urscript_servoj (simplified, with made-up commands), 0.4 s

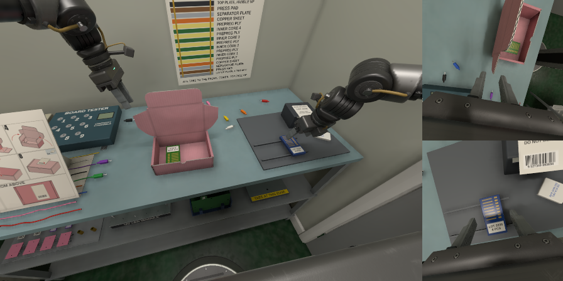R joints 117 65 -122 115 -65 -7 -44, 513 -436 86, 34 2 -94, 4 -100 0, 74. L joints 124 12 -133 66 -60 54 -122, 631 182 233, -6 -21 -98, -100 0 6, 30. Torso joints 703. Base. Head -10 47. Camera 129 -14 538, 67 -12 -73, -17 -98 0
right: servoj([2.0420, 1.1309, -2.1260, 2.0066, -1.1313, -0.1237, -0.7762])
right: rq_move(84)
left: servoj([2.1664, 0.2159, -2.3273, 1.1589, -1.0508, 0.9437, -2.1348])
left: rq_move(186)
set_torso([0.703])
set_base([0.000, 0.000, 0.0000])
set_head([-0.1749, 0.8202])

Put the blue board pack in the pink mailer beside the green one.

right: servoj([1.9233, 1.1326, -2.1391, 1.9914, -1.0310, -0.2013, -0.8314])
left: servoj([2.1669, 0.2176, -2.3265, 1.1611, -1.0509, 0.9424, -2.1344])
set_base([0.000, 0.000, 0.0003])
